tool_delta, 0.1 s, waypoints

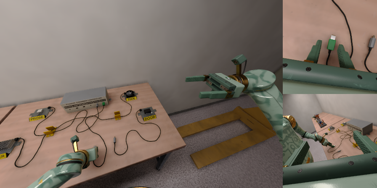R 199 211 281, -100 8 1, 2 15 99, 110. L -273 579 177, -14 87 48, 96 0 27, 40. Base. Camera 615, 0 67 75, 100 0 0

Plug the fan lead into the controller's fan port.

R500499500 L492505520498500502500 B500500500
